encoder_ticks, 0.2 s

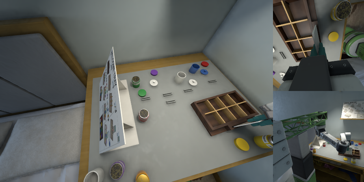R joints 125 81 -101 140 73 -90 103, 498 -337 133, 0 -6 -100, -100 -7 0, 7. Torso joints 427. Base. Head -12 58. Camera 510 181 534, 52 -11 -85, -21 -98 0
3465,2973,894,3644,2873,1020,3220,7,427,0,0,2048,1912,2708

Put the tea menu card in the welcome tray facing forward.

3465,2969,887,3641,2864,1023,3217,0,428,0,0,2048,1912,2707
